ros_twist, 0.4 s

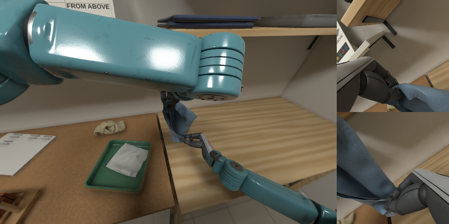R 489 -153 136, 55 80 -25, 83 -56 1, 0, tips 15 40 125, 16 52 126, 6 45 63. L 475 -82 352, 32 9 -94, -91 -23 -34, 0, tips 17 -38 125, 21 -53 126, 5 -48 126. Base. Head -12 38. Camera 179 -18 551, 77 -16 -62, -21 -98 0

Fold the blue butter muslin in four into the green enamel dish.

right_twist: {linear: {x: 0.001, y: -0.085, z: 0.027}, angular: {x: -0.17, y: 0.05, z: 0.46}}
right_gripper: {position: 0.000}
right_thumb: {thumb_x: 0.000, thumb_y: 0.000, thumb_z: 0.000}
right_index: {index_x: 0.000, index_y: 0.000, index_z: 0.000}
right_middle: {middle_x: 0.000, middle_y: 0.000, middle_z: 0.000}
left_twist: {linear: {x: -0.016, y: 0.016, z: -0.030}, angular: {x: -0.09, y: 0.00, z: -0.35}}
left_gripper: {position: 0.000}
left_thumb: {thumb_x: 0.000, thumb_y: 0.000, thumb_z: 0.000}
left_index: {index_x: 0.000, index_y: 0.000, index_z: 0.000}
left_middle: {middle_x: 0.000, middle_y: 0.000, middle_z: 0.000}
cmd_vel: {linear: {x: 0.000, y: 0.000}, angular: {z: 0.000}}
head: {pan: 0.00, tilt: 0.00}
